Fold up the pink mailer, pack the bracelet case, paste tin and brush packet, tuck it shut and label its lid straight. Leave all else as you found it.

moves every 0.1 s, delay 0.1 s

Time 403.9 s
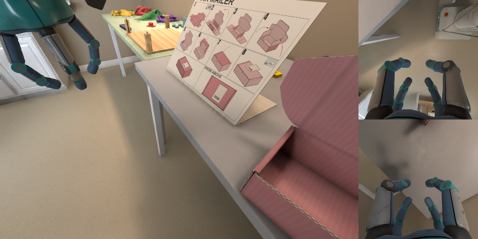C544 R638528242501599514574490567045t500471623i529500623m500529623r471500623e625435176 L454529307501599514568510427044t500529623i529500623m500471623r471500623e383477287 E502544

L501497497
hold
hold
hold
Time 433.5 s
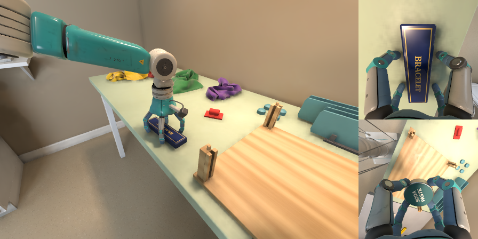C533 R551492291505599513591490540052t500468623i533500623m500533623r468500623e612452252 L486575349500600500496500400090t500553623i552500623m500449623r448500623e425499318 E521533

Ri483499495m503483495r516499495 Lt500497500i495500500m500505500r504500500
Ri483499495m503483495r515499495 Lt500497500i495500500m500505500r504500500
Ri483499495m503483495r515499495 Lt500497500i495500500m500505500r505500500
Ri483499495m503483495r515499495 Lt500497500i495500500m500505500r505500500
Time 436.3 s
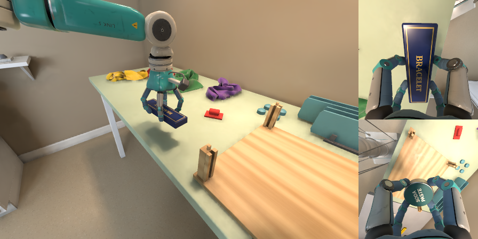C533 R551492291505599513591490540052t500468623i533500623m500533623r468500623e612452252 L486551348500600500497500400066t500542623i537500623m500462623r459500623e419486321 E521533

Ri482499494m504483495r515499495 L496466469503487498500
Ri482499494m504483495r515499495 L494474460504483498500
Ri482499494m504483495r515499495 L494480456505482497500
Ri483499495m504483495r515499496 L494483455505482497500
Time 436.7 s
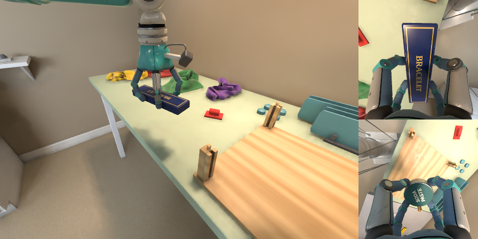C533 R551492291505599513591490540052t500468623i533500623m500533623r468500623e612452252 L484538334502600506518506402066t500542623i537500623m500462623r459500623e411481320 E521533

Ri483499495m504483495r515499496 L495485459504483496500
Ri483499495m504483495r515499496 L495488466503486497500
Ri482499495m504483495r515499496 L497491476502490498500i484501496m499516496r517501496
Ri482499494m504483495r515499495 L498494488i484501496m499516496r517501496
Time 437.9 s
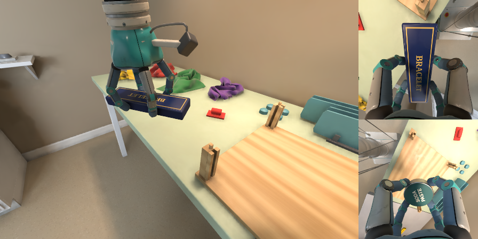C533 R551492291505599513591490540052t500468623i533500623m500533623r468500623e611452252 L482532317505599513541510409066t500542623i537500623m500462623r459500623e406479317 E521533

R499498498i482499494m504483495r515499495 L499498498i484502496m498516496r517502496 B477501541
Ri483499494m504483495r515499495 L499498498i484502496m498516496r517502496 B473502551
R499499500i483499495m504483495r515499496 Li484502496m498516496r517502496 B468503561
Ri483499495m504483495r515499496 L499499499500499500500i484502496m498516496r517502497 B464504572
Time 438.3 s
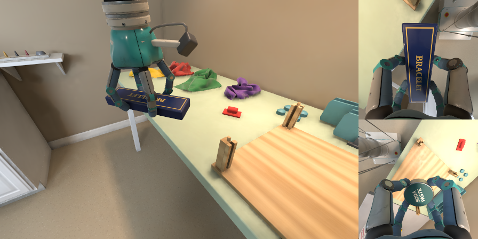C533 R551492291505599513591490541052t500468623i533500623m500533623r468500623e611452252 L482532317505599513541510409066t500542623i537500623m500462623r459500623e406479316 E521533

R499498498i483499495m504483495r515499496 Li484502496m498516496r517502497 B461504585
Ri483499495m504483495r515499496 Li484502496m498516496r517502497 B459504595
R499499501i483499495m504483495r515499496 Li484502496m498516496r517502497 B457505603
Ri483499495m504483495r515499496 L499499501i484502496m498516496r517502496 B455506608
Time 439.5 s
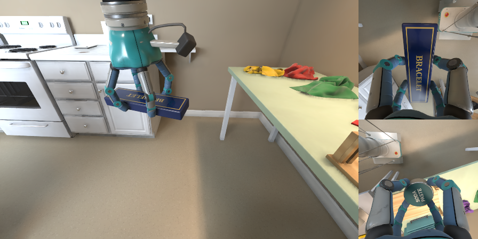C533 R551492291505599513591490541052t500468623i533500623m500533623r468500623e610452254 L481532317505599513542510410066t500542623i537500623m500462623r459500623e404480315 E521533

Rt500512496i482499494m504483495r515499495 Li484502496m498516496r517502496 B462522590
Ri483499495m504483495r515499496 Li484503496m498515496r517503496 B465523585
Ri483499495m504483495r515499496 Li484503496m498515496r517503496 B469525577
Rt500513496i483499495m504483495r515499496 Li484503496m498515496r517503496 B473527569
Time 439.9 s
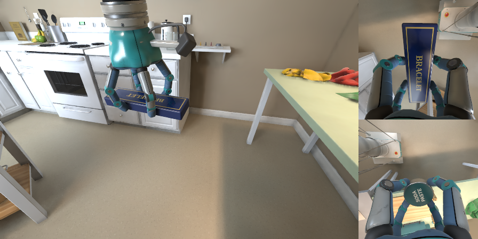C533 R551492291505599513591490541052t500468623i533500623m500533623r468500623e611452254 L481532317505599513542510410066t500542623i537500623m500462623r459500623e406480317 E521533

R501499500i482499494m504483495r515499495 L501499501i484503496m498515497r517503497 B478528561
Ri482499494m504483495r515499495 Li484503496m498515497r517503497 B483529552
R501499500500501500500t500512496i482499494m504483495r515499495 Li484503496m498515497r517503497 B488530542
Ri483499495m504483495r515499496 Li484503496m498515496r518503496
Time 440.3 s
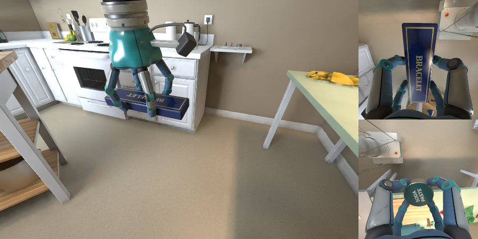C533 R551492291505599513591490541052t500468623i533500623m500533623r468500623e611452253 L481532317505599513542510410066t500542623i537500623m500462623r459500623e406479318 E521533

Ri483499495m504483495r515499496 L500498499i484503496m498515496r518503496 B494532526
Ri483499494m504483495r515499495 Li485503496m498515496r518503496 B491533510
R502499498i482499494m504484495r515499495 Li485503496m498515496r518503496 B486533513
Ri482499494m504484495r515499495 Li485503496m498515496r518503496 B481531520
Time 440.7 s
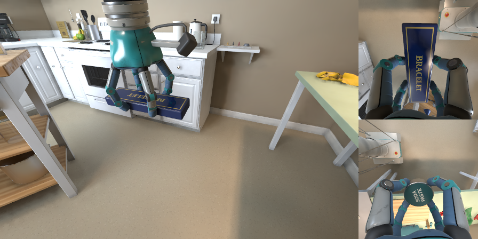C533 R551493291505599512591490541052t500468623i533500623m500533623r468500623e611452251 L482532317504599512542509410066t500542623i537500623m500462623r459500623e407479318 E521533

Rt500513496i483499495m504483495r515499496 Li485503496m498515496r518503496 B477530522
Ri483499495m504483495r515499496 Li485503496m498515497r518503497 B472530523
Ri483499495m504483495r515499496 Li485503496m498515497r518503496 B467529523
Rt500512496i483499494m504484495r515499495 Li485503496m498515497r518503496 B463528522
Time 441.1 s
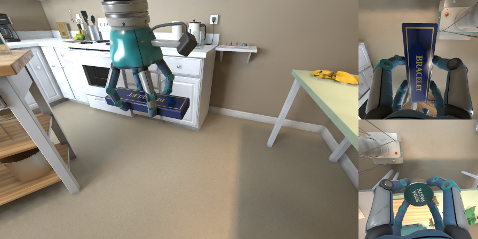C533 R551492291505599512591490541052t500468623i533500623m500533623r468500623e611452250 L482532317504599513542510410066t500542623i537500623m500462623r459500623e407479317 E521533

Ri482499494m504484495r515499495 Li485503496m498515496r518503496 B459528522
Ri482499494m504484495r515499495 Li485503496m498515496r518503496 B454527522
Rt500513496i483499495m504484495r515499496 Li485503496m498515496r518503496 B450526522
Ri483499495m504484495r515499496 Li485503496m498515497r518503496 B447525522
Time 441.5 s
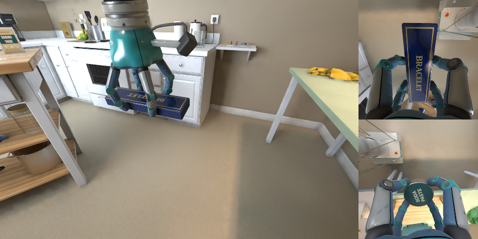C533 R551492291505599512591490541052t500468623i533500623m500533623r468500623e611452250 L482532317504599513542510410066t500542623i537500623m500462623r459500623e407479317 E521533

Ri483499495m504483495r515499496 Li485503496m498515497r518503496 B443524522
Ri483499495m504483495r515499496 Li485503496m498515497r518503496 B439523522
Rt500512496i483499494m504483495r515499495 Lt500488498i485503496m498515497r518503496 B436521522
Ri482499494m504484495r515499495 Li485503496m498515497r518503496 B434520522
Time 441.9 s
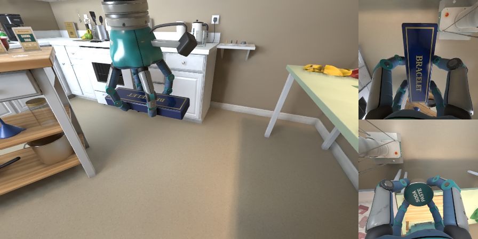C533 R551492291505599513591490541052t500468623i533500623m500533623r468500623e610452249 L482532317505599513542510410066t500541623i537500623m500462623r459500623e406479316 E521533

Ri482499494m504484495r515499495 Li485503496m498515497r518503496 B432519522
Rt500513496i483499495m504484495r515499496 Li485503496m498515497r518503496 B430518522
Ri483499495m504484495r515499496 Li485503496m498515496r518503496 B428516521
Ri483499495m504483495r515499496 L500498498i485503496m498515496r518503496 B426515521
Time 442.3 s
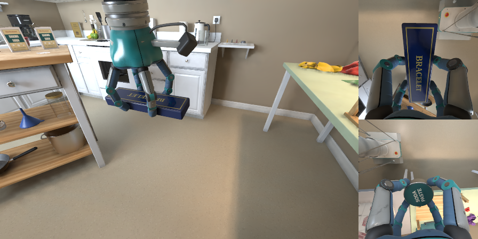C533 R551492291505599512591490541052t500468623i533500623m500533623r468500623e610452249 L482532317505599513542510410066t500541623i537500623m500462623r460500623e406479316 E521533

Ri483499494m504483495r515499495 Li485503496m498515496r518503496 B425514521
Rt500512496i482499494m504484495r515499495 Li485503496m498515497r518503496 B425512522
Ri483499494m504484495r515499495 Li485503496m498515497r518503496 B425511522
Ri483499495m504484495r515499496 Li485503496m498515497r518503496 B425510521
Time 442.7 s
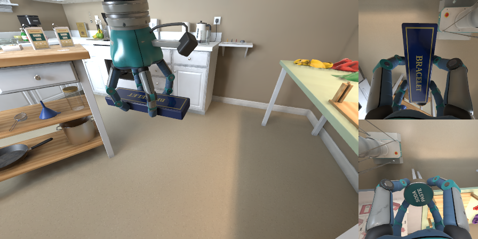C533 R551492291505599513591490541052t500468623i533500623m500533623r468500623e610452249 L482532317505599513542510410066t500541623i537500623m500462623r460500623e406479316 E521533

Rt500513496i483499495m504484495r515499496 Li485503496m498515497r518503496 B426508521
R500498499i483499494m504484495r515499495 Li485503496m498515497r518503496 B426507521
R500498498i482499494m504484495r515499495 Li485503497m497515497r518503497 B428506522
Ri482499494m504484495r515499495 Li485503496m497515496r518503496 B430505521
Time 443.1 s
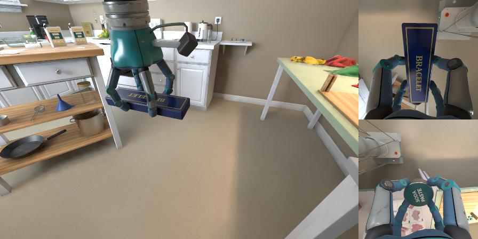C533 R551492291505599513591490541052t500468623i533500623m500533623r468500623e611452249 L482532317505599513542510410066t500541623i537500623m500462623r460500623e407479316 E521533

Ri483499495m504484495r515499496 Li485503496m497515497r518503496 B431504521
Ri483499495m504484495r515499496 Li485503496m497515497r518503496 B433503520
Ri483499495m504484495r515499496 Li485503496m497515497r518503496 B436502520
Ri482499494m504484495r515499495 Li485503496m497515497r518503496 B439501519
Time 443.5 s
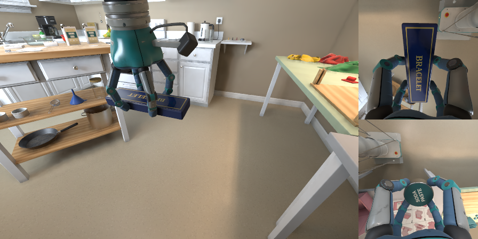C533 R551492291505599513591490541052t500468623i533500623m500533623r468500623e611452249 L482532317505599513542510410066t500541623i537500623m500462623r460500623e407479316 E521533

Ri482499494m504484495r515499495 L501499499i485503496m497515497r518503496 B443500517
Ri483499494m504484495r515499495 L501499499500501500500i485503496m497515497r518503496 B446500515
Ri483499495m504484495r515499496 Li485503496m497515497r518503496 B449500513
Ri483499495m504484495r515499496 Li485503496m497515497r518503496 B453499513
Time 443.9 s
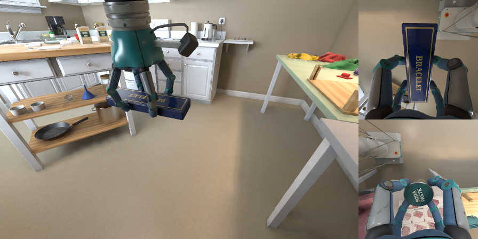C533 R551492291505599513591490541052t500468623i533500623m500533623r468500623e611452250 L482532317505599513541510409066t500541623i537500623m500462623r460500623e407480317 E521533

Ri483499495m504484495r515499496 Li485503496m497515496r518503496 B458499512
Ri482499494m504484495r515499495 Li485503496m497515496r518503496 B462499511
Ri482499494m504484495r515499495 Li485503496m497515497r518503496 B467499510
Ri482499494m504484495r515499495 Li485503496m497515497r518503496 B472499509
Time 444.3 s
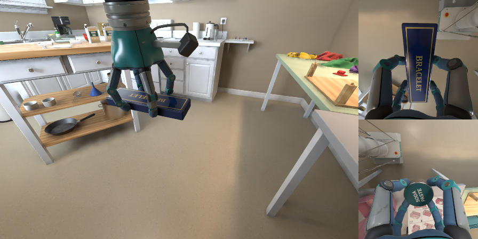C533 R551492291505599513591490541052t500468623i533500623m500533623r468500623e611452251 L482532317505599513541510409066t500541623i537500623m500462623r460500623e408480318 E521533

Ri483499495m504484495r515499496 Li485503496m497515497r518503496 B476499509
R501499500i483499495m504484495r515499496 Li485503497m497515497r518503496 B482499508
Ri483499495m504484495r515499496 Li485503497m497515497r518503496 B487499506
Ri482499494m504484495r515499495 Li485503497m497515497r518503496 B492499504
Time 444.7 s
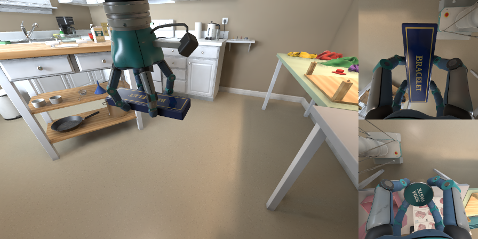C533 R552492291505599513591490540052t500468623i533500623m500533623r468500623e612452252 L482532317505599513541510409066t500541623i537500623m500462623r460500623e408480319 E521533

Ri482499494m504484495r515499495 Li485503496m497515497r518503496
Ri482499494m504484495r515499495 Li485503496m497515497r518503496 B499499498
Ri483499495m504484495r515499496 Li485503496m497515497r518503496 B500499490
Ri483499495m504484495r515499496 L499498499i485503496m497515497r518503496 B501499480
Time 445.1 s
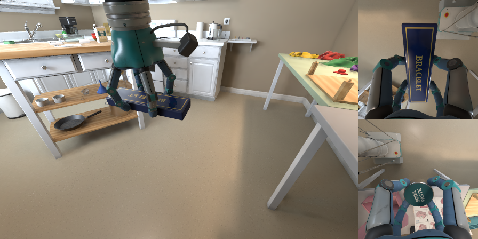C533 R552492291505599513591490541052t500468623i533500623m500533623r468500623e612452252 L482532317505599513541510409066t500541623i537500623m500462623r460500623e408480320 E521533

Ri483499495m504484495r515499496 L500498499i485503496m497515497r518503496 B501499470
Ri482499494m504484495r515499495 Li485503497m497515497r518503496 B500498462
Ri482499494m504484495r515499495 Li485503497m497515497r518503496 B500497457
Ri482499494m504484495r515499495 Li485503497m497515497r518503496 B500496452
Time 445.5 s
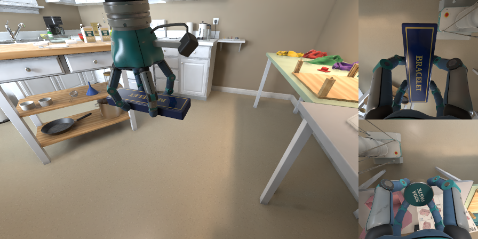C533 R552492291505599513591490540052t500468623i533500623m500533623r468500623e613452251 L482532317505599513541510409066t500541623i537500623m500462623r460500623e410480321 E521533

Ri483499495m504484496r515499496 Li485504496m497515497r518503496 B500494447
R501499499i483499495m504484495r515499496 L501499500i485504496m497515497r518504496 B500493441
Ri483499495m504484495r515499496 Li485504496m497515497r518504496 B500491437
Ri482499494m504483495r515499495 Li485504496m497515497r518504496 B500489433
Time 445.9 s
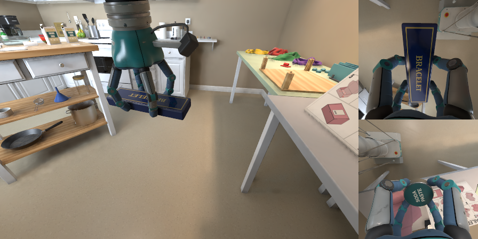C533 R552492291505599513591490540052t500468623i533500623m500533623r468500623e613452249 L482532317505599513541510409066t500541623i537500623m500462623r460500623e411480322 E521533

Ri482499494m504483495r515499495 Li485504496m497515497r518504496 B501486429
Ri482499494m504483495r515499495 Li485504497m497515497r518504496 B501484426
Ri483499495m504483495r515499496 L501498500i485504497m497515497r518504496 B502482424
Ri483499495m504483495r515499496 Li485504497m497515497r518504496 B503479421
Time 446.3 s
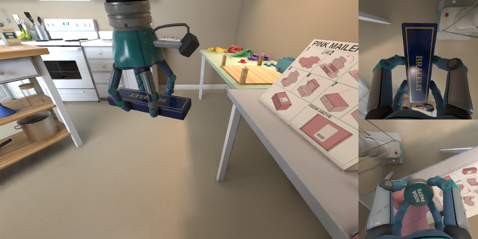C533 R552492291505599513591490541052t500468623i533500623m500533623r468500623e613452248 L482532317505599513541510409066t500541623i537500623m500462623r460500623e412480323 E521533

Ri483499495m504483495r515499496 Li485504496m497515497r518504496 B504476419
Ri482499494m504483495r515499495 L501499500i485504496m497515497r518504496 B504474424
R500499500i482499494m504483495r515499495 Li485504496m497515497r518504496 B504472426
Ri482499494m504483495r515499495 Li485504496m497515497r518504496 B504469428
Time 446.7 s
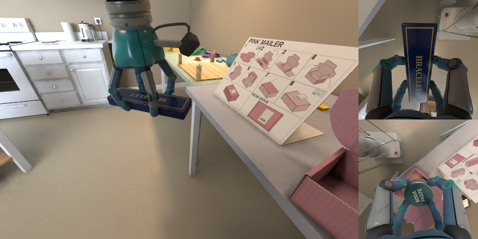C533 R552492291505599513591490541052t500468623i533500623m500533623r468500623e613452249 L483532317505599513541510409066t500541623i537500623m500462623r460500623e412480323 E521533

Ri483499495m504483495r515499496 Li485504497m497515497r518504496 B503466431
Ri483499495m504483495r515499496 L501499500i485504497m497515497r518504496 B503463435
Ri483499495m504483495r515499496 Li485504497m497515497r518504496 B503461436
Ri482499494m504483495r515499495 Li485504496m497515497r518504496 B503458442
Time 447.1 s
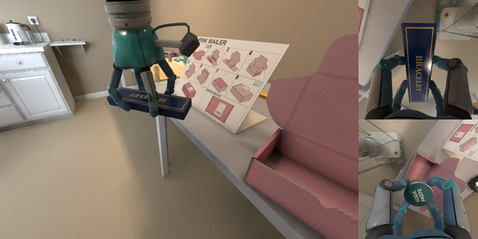C533 R552492291505599513591490541052t500468623i533500623m500533623r468500623e614452249 L483532317505599513541510409066t500541623i538500623m500462623r460500623e412480323 E521533

Ri482499494m504483495r515499495 Li485504496m497515497r518504496 B502455450
Ri482499494m504483495r515499495 Li485504496m497515497r518504496 B502453455
Ri483499495m504483495r515499496 Li485504496m497515497r518504496 B501450462
Ri483499495m504483495r515499496 Li485504497m497515497r518504496 B501448467
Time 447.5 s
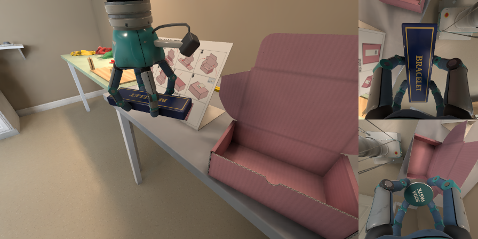C533 R552492291505599513591490541052t500468623i533500623m500533623r468500623e613452250 L483532317505599513541510409066t500541623i537500623m500462623r460500623e411480322 E521533

Ri483499495m504483495r515499496 Li485504497m497515497r518504496 B500446471
Ri482499494m504483495r515499495 Li485504497m497515497r518504496 B499444476
Ri482499494m504483495r515499495 Li485504496m497515497r518504496 B499443482
Ri482499494m504483495r515499495 Li485504496m497515497r518504496 B498442482
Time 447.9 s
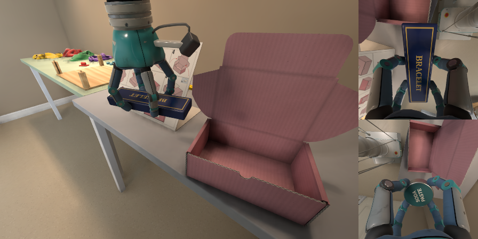C533 R552493291505599512591490541052t500468623i533500623m500533623r468500623e613452250 L483532317505599513541510410066t500541623i538500623m500462623r460500623e411480322 E521533

R501498499i483499495m504483495r515499496 Li485504496m497515497r518504496 B498440495
Ri483499495m504483495r515499496 L499499500i485504496m497515497r518504496 B497439500
R498498499i483499495m504483495r515499496 Li485504497m497515497r518504496 B497439500
Ri482499494m504483495r515499495 Li485504497m497515497r518504496
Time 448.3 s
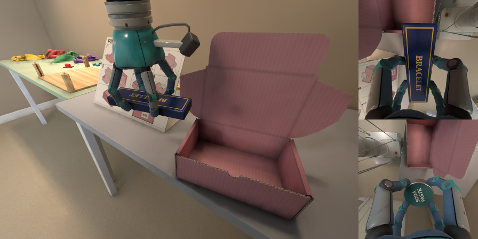C533 R552492291505599512591490541052t500468623i533500623m500533623r468500623e612452252 L483532317505599513541510409066t500541623i537500623m500462623r460500623e409480320 E521533

Ri482499494m504483495r515499495 Li485504497m497515497r518504496
Ri482499494m504483495r515499495 Li485504496m497515497r518504496
Ri483499495m504483495r515499496 Li485504496m497515497r518504496
Ri483499495m504483495r515499496 Li485504496m497515497r518504496
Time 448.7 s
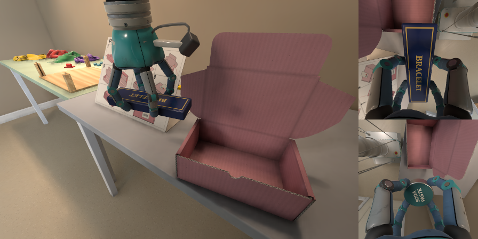C533 R552492291505599512591490541052t500468623i533500623m500533623r468500623e612452252 L482532317505599513541510409066t500541623i537500623m500462623r460500623e409480320 E521533

Ri483499495m504483495r515499496 Li485504496m497515496r518504496
Ri482499494m504483495r515499495 Li485504497m497515497r518504496
Ri482499494m504483495r515499495 Li485504497m497515497r518504496
Ri482499494m504483495r515499495 Li485504496m497514496r518504496
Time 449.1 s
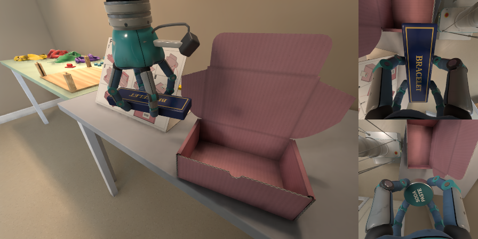C533 R552492291505599513591490541052t500468623i533500623m500533623r468500623e612452252 L483532317505599513541510409066t500541623i537500623m500462623r460500623e409480320 E521533

Ri483499495m504483495r515499496 Li485504496m497514497r518504496 B500500500
Ri483499495m504483495r515499496 Li485504496m497514497r518504496 E488505
Ri483499495m504483495r515499496 Li485504496m497514497r518504496 E463514
R502499499i482499494m504483495r515499495 L503499501i485504496m497514497r518504496 E433525
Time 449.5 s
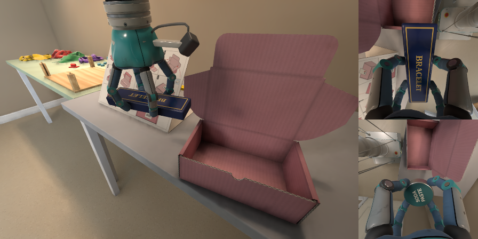C534 R551492292505599513590490543052t500468623i533500623m500533623r468500623e612452254 L481532316505599513543509410066t500541623i537500623m500462623r460500623e407479318 E520534

Ri482499494m504483495r515499495 Li485504496m497514497r518504496 E417531
Ri482499494m504483495r515499495 L499498497i485504497m497514497r518504496 E422529
R498499500i483499495m504483495r515499496 L498499499i485504497m497514497r518504496 E447519
Ri483499495m504483495r515499496 Li485504497m497514497r518504496
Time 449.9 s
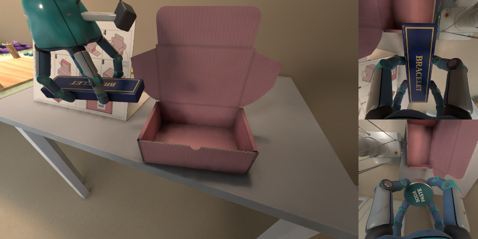C541 R528490306501599514572490569052t500468623i533500623m500533623r468500623e598450290 L454529307500599514570510429066t500541623i537500623m500462623r460500623e383477286 E501540

R499499500i483499495m504483495r515499496 L499498499i485504496m497514497r518504496
R500498498i482499494m504483495r515499495 L500498498i485504496m497514497r518504496
Ri482499494m504483495r515499495 L500498498i485504496m497514497r518504496
Ri482499494m504483495r515499495 Li485504496m497514497r518504496
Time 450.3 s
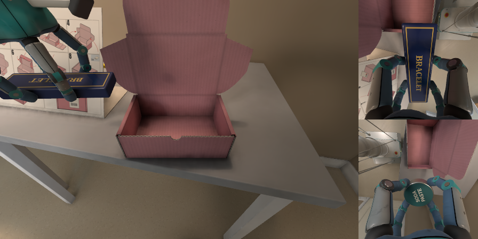C542 R523489308500599514568490573052t500468623i533500623m500533623r468500623e594449296 L449529304499599514574510433066t500541623i537500623m500462623r460500623e380477278 E498542

R500499500i483499495m504483495r515499496 Li485504497m497514497r518504496
R502499499i483499495m504483495r515499496 L502499499i485504497m497514497r518504496
R512505497i483499495m504483495r515499496 L515500502499500500500i485504497m497514497r518504496
R525512496i482499494m504483495r515499495 L531501505498501500500i485504496m497514497r518504496
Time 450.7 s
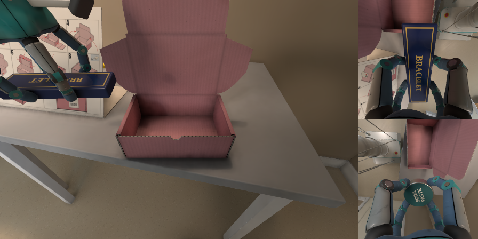C542 R524490308500599514567490573052t500468623i533500623m500533623r468500623e596450296 L450529305499599513574510433066t500541623i537500623m500462623r460500623e382477280 E498542

R537521496i482499494m504483495r515499495 L546503508497501500500i485504496m497514497r518504496
R541528495i482499494m504483495r515499495 L555504510496501500500i485504496m497514497r518504496
R536536494500501500500i483499495m504483495r515499496 L559504510495502500500i485504497m497514497r518504496
R529542495500502500500i483499495m504483495r515499496 L560505511496502500500i485504497m497514497r518504496
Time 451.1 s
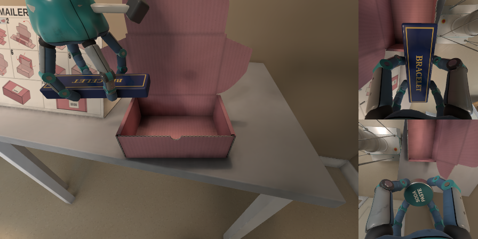C542 R539500306500599514568490573052t500468623i533500623m500533623r468500623e612457289 L470531309500600508573505432066t500541623i537500623m500462623r460500623e403480291 E498542

R521547497500502500500i483499495m504483495r515499496 L559510512496502500500i485504497m497514497r518504496
R514548498500502500500i482499494m504483495r515499495 L553517513496501500500i485504496m497514497r518504496
R509541498500502500500i482499494m504483495r515499495 L538532514i485504496m497514497r518504496
R506530498i482499494m504483495r515499495 L521546516499501499500i485504496m497514497r518504496
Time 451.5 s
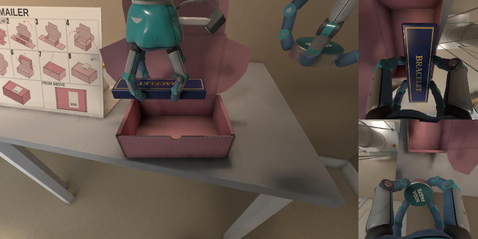C542 R547521305500599513570490571052t500468623i533500623m500533623r468500623e618468284 L494537314499600501571501430066t500541623i537500623m500462623r460500623e427484295 E498542

R503515499i483499495m504483495r515499496 L508555514i485504496m497514497r518504496
R501504499i483499495m504483495r515499496 L501555511i485504497m497514497r518504496
R500499499i483499495m504483495r515499496 L499544506501500500500i485504497m497514497r518504496
Ri482499494m504483495r515499495 L499529501i485504497m497514497r518504496
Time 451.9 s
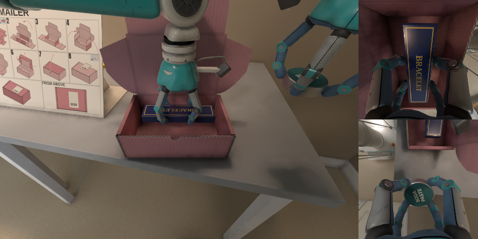C542 R549528305500599513570490571052t500468623i533500623m500533623r468500623e619471284 L498561320500600500571500429066t500541623i537500623m500462623r460500623e433495291 E498542

Ri482499494m504483495r515499495 L499521499i485504496m497514497r518504496
Ri482499494m504483495r515499495 L499517499t500491499i489503498m498511498r514503498
Ri483499495m504483495r515499496 L499510499t500497500i496501500m499504500r505501500
Ri483499495m504483495r515499496 Lt500501500i501500500m500499500r499500500
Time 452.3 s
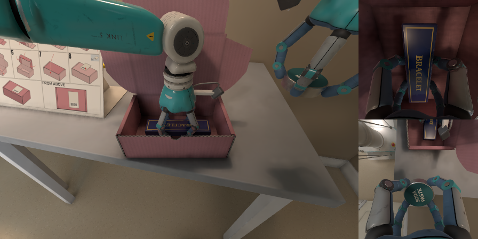C542 R549528305500599513570490571052t500468623i533500623m500533623r468500623e619471284 L498570320500600500571500429066t500541623i538500623m500462623r459500623e435499290 E498542

Ri483499495m504483495r515499496 Lt500502500i502500500m500498500r498500500
Ri482499494m504483495r515499495 Lt500503500i503500500m500497500r497500500
Ri482499494m504483495r515499496 Lt500504500i504500500m500496500r496500500
Ri482499494m504483495r515499495 Lt500508500i511500500m500490500r492500500
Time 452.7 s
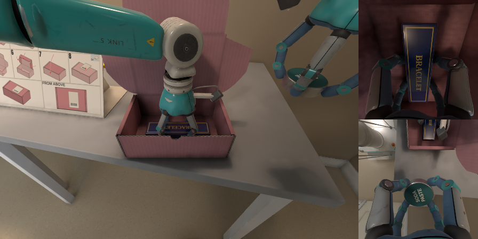C542 R549528305500599514570490571052t500468623i533500623m500533623r468500623e619471284 L498570320500600500571500429072t500545623i541500623m500459623r456500623e435499290 E498542

Ri483499494m504483495r515499495
Ri483499494m504483495r515499495 Lt500503500i507500500m500494500r496500500
Ri483499495m504483495r515499496 Li502500500
Ri483499495m504483495r515499496
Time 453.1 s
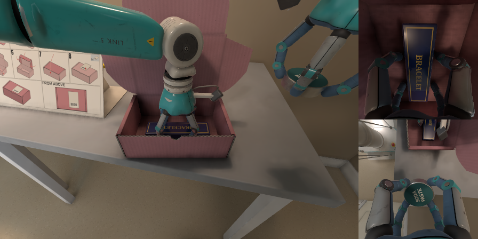C542 R549528305500599514570490571052t500468623i533500623m500533623r468500623e619471284 L498570320500600500571500429087t500551623i550500623m500450623r450500623e435499290 E498542

Ri482499495m504483495r515499496
Ri482499494m504483495r515499496 L500497499
Ri482499494m504483495r515499496 L500484499
Ri482499494m504483495r515499496 L500469498
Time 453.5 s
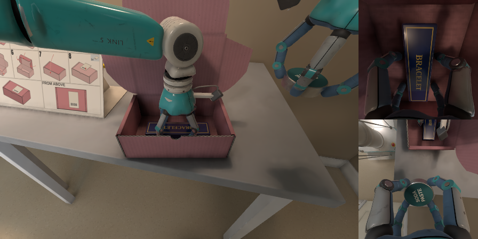C542 R549528305500599514570490571052t500468623i533500623m500533623r468500623e619471284 L498570320500600500571500429087t500550623i550500623m500450623r450500623e434497290 E498542

Ri482499494m504483495r515499495 L501455498e492482507
Ri482499494m504483495r515499495 L500447497
Ri482499494m504483495r515499495 L497444494
Ri482499495m504483495r515499496 L491447489
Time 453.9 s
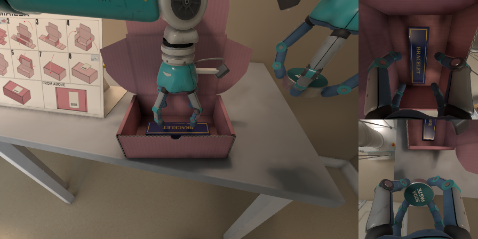C542 R549528305500599514570490571052t500468623i533500623m500533623r468500623e619471284 L498550319500600501571500429087t500550623i550500623m500450623r450500623e430488294 E498542

Ri483499495m504483495r515499496 L480458479
Ri482499495m504483495r515499496 L472470473
Ri482499494m504483495r515499496 L479484481
Ri481499494m504483495r515499496 L492494492
